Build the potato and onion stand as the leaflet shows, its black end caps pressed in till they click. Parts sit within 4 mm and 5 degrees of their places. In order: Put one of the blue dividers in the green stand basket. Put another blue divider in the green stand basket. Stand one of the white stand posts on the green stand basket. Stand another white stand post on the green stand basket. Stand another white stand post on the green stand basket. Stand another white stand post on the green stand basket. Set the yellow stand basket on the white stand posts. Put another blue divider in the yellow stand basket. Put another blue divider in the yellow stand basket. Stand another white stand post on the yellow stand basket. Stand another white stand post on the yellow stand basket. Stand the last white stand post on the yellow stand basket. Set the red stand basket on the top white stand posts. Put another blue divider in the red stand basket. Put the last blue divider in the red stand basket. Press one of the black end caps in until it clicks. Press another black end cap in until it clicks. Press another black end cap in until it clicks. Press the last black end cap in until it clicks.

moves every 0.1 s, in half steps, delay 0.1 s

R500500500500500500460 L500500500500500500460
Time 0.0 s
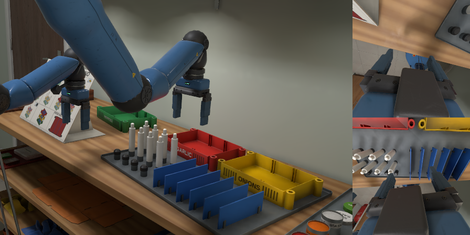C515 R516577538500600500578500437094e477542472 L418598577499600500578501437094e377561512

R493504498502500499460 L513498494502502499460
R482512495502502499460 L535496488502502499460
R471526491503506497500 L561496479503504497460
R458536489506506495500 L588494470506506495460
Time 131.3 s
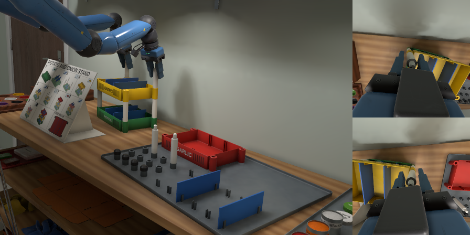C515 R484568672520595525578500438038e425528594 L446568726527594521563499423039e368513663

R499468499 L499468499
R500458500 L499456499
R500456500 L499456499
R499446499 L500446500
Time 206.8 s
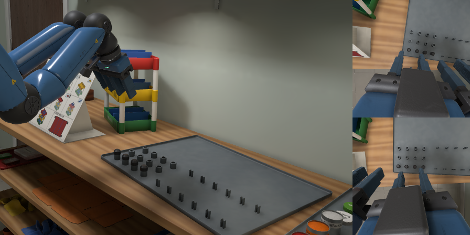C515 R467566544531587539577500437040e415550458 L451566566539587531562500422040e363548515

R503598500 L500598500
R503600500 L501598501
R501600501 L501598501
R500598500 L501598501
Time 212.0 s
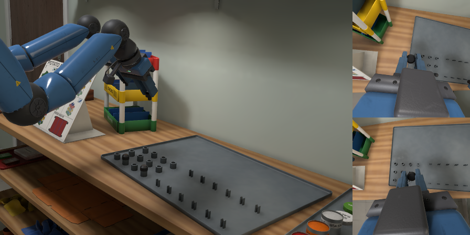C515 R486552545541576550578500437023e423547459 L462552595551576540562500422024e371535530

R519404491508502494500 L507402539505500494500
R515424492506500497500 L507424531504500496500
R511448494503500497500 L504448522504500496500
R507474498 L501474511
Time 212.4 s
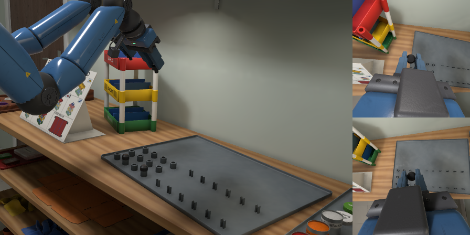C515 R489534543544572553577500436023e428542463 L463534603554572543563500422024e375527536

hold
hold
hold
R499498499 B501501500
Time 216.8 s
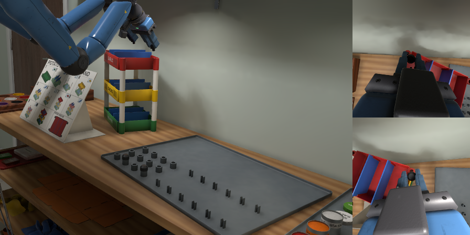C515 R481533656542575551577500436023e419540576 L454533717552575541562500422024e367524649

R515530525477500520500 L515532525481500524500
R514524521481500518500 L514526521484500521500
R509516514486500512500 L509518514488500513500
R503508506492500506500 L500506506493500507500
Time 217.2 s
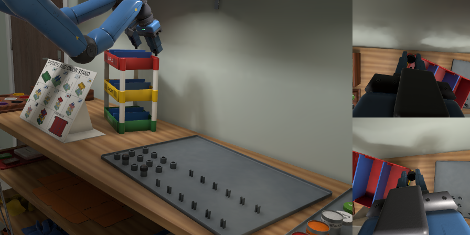C515 R484539661532587539577500436023e424530583 L458540721540586531563500422024e373507655

hold
hold
hold
hold
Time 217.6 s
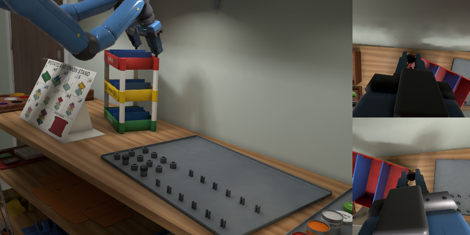C515 R484539660531587537577500436023e425529584 L457539721539587531563500422024e373506656

hold
L503502503
hold
hold
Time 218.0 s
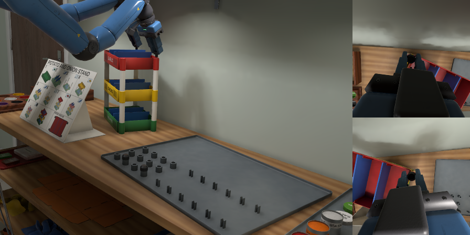C515 R484539661531587537577500436023e425529584 L458540722539587531562500422024e373505656

hold
R499500499 L500500497
R499504499503498500500 L500504497501500499500
R500508500 L499506499
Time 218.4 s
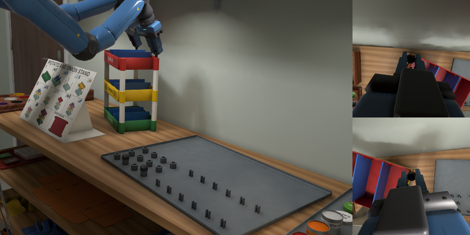C515 R484540660531587538577500437023e425530583 L458540721539587531562500422024e373506655

R501510499 L500508500
R500508500 L500508500
R500508500 L499508499
R499508499 L499508499
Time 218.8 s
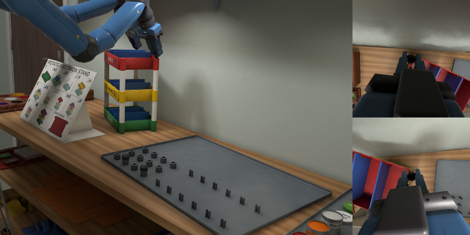C515 R484542661531587539578501437023e424531582 L458542721539587531562500422024e373507655

R499508499 L500510500
R500508500 L500508500
R500506500 L499504499
R499506499 L499504499
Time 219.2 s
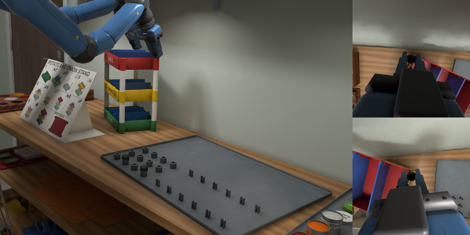C515 R484543660531587539578500437023e424532582 L458543721539586531562500422024e372508655

hold
hold
R501510501 L501508501
R501514501 L501512501
R503518503 L503516503
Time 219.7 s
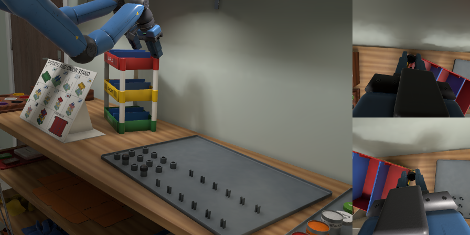C515 R484543660532586539578500437023e424532582 L458543721540586531562500422024e373507655

R504522504 L503520503
L503520503
R503518503 L503516503
R501510501 L501508501
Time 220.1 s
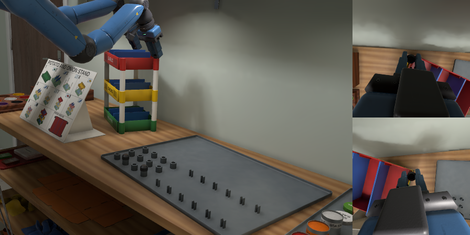C515 R484543661532586540578500437023e424532582 L458543722540586532562500422024e373507655

R499504499 L499502499
R499502499 L499500499
hold
hold
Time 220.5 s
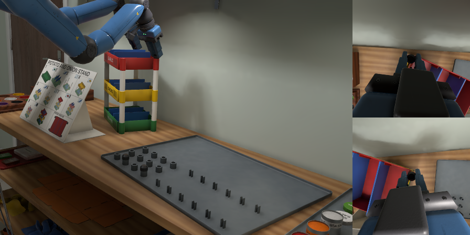C515 R484543661531587539578500437023e424532582 L458544722539586531562500422024e372508655

R499502499499500501517 L499500499500500500517
hold
hold
hold
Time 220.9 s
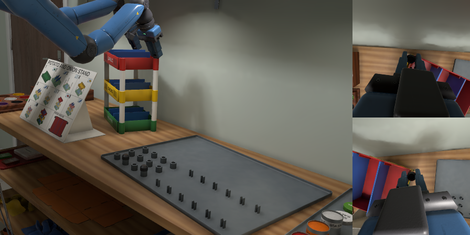C515 R484543660531587539578500437034e424532582 L457543721540586531563500422024e372508655

hold
hold
R500488500 L500486500
R501470499 L501468499
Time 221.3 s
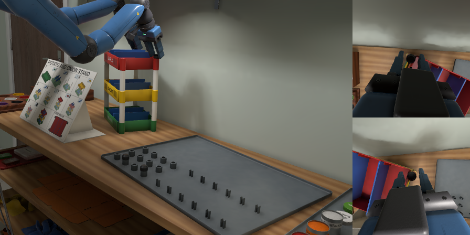C515 R484543660531587539578501437040e424531582 L457544721539586531562500422041e372508655

R494466497 L497468489499502501500
R483480498 L489484471
R467496497499500501500 L479496446499500501500
R452498494 L471498419497500503500
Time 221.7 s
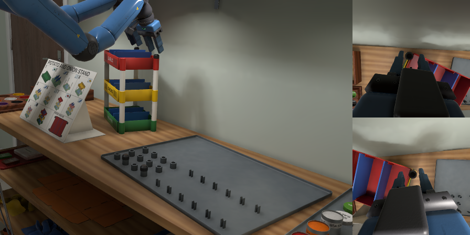C515 R481538660531587538578501437040e423531583 L456538717539587530562500422041e372513652

R443496491497502503500 L466496404
R439496490494502503500 L463496398499500504500
R440496492496500502500 L463498398497500506500
R442498493497500503500 L464498400495500506500
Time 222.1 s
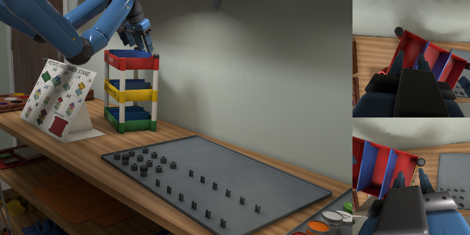C515 R469538659530588536577500436040e417535584 L448538696537588529562500421041e368528641

R450500492497500503500 L468498414496500504500
R464498495497500503500 L477500436
R477500498 L487500461497500503500
hold
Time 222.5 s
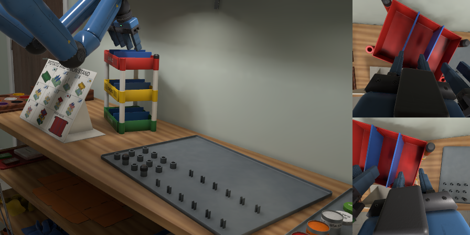C515 R459537657528590535577501436040e413537584 L442537680536589528562500421041e366535634

L500500497
hold
L500500500
hold
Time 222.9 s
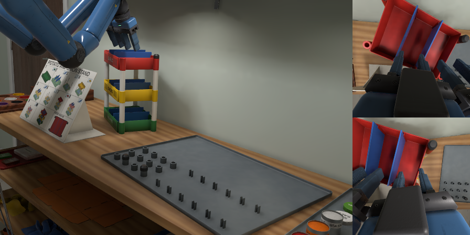C515 R459537657528590534577501436040e413537584 L442537679535590527562500421041e366535634

R499498499
R497496497 L497498497
hold
hold
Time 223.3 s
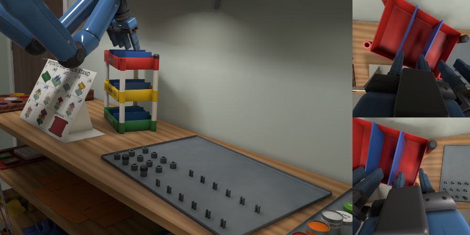C515 R458537657528590535577501436040e413537584 L442537678535590527562500421041e366535634

hold
B499499500
B497496500
B494492500
B491487499
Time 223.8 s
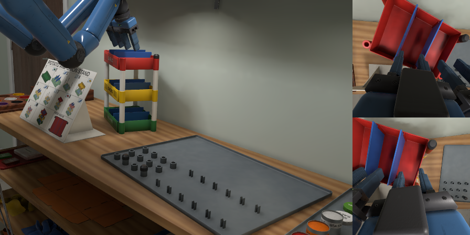C515 R458537656528590534577500436040e413537581 L442537678535590527562499421041e367535632

B488483499
L501496493 B485479499
B482475499
B479471499
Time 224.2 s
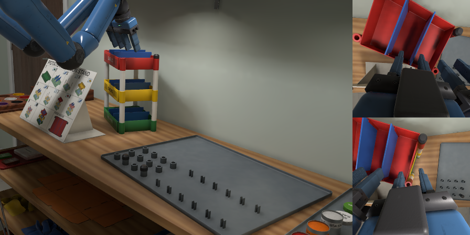C515 R460537646528590534577501436040e415537570 L444537667535590527562499421041e369535621

B477469499
B475466499
B473463499
B471461498
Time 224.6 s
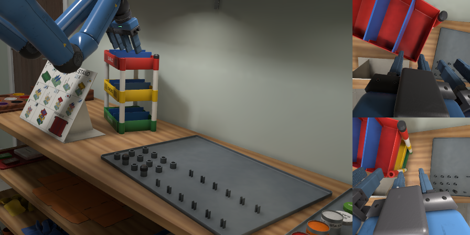C515 R463537627528590534577501436040e418537551 L447537649535590527561499421041e371535602

B470459498
B469457498
B468456499
B467455498
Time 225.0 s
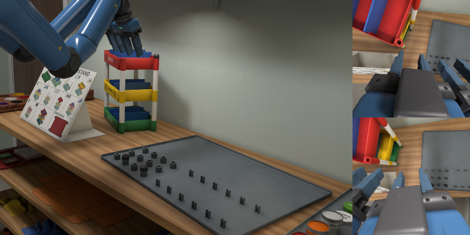C515 R467537604528590534576501435040e421537528 L451537625535590526561500421041e375535579

B467455498
B468455498
B468456499
B468457499
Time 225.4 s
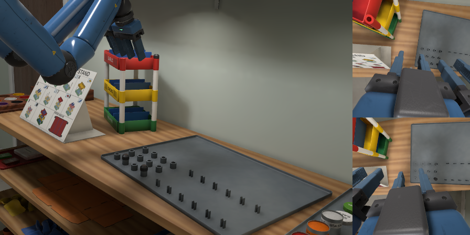C515 R471537578528590534576501435040e425537503 L455537600535590526561500420041e379535554

R499500502 B470459498
B472461498
B473463499
B474465499
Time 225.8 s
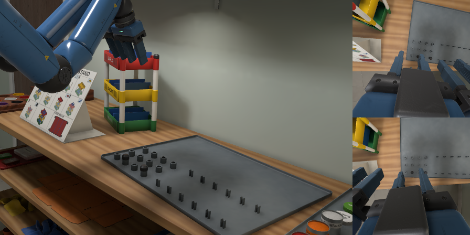C515 R474537555528590534576501435040e427537481 L458537577535590526560500420041e382535532

B477468499
B479472499
B482475499
B485479499
